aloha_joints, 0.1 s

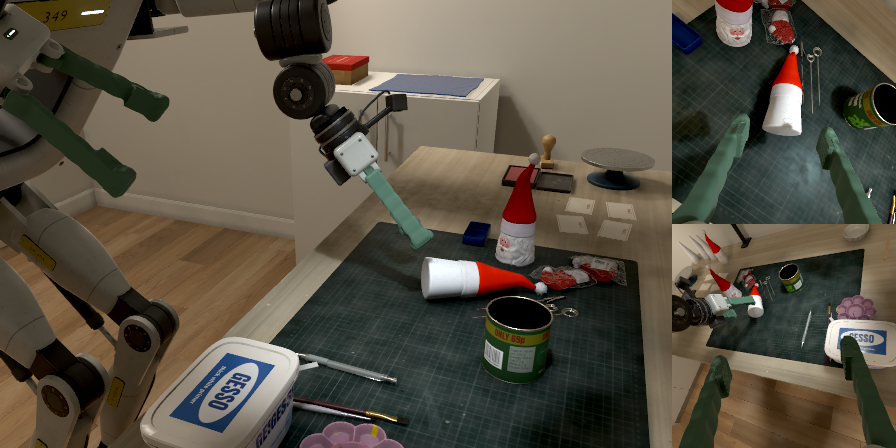R joints 18 109 27 142 -36 -6 -39, 539 -281 300, 62 45 -64, 37 -89 -27, 124. L joints 131 -1 -106 77 -75 -29 19, 740 28 106, 60 12 -79, 44 -87 21, 79. Torso joints 313. Camera 954 -743 462, -36 84 -40, 92 39 -1
[2.278, -0.026, -1.843, 1.336, -1.315, -0.507, 0.329, 0.64, 0.322, 1.910, 0.471, 2.474, -0.623, -0.102, -0.686, 1.00, 0.313]

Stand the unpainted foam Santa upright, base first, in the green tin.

[2.269, -0.026, -1.848, 1.323, -1.298, -0.510, 0.312, 0.64, 0.320, 1.911, 0.472, 2.474, -0.622, -0.102, -0.686, 1.00, 0.313]
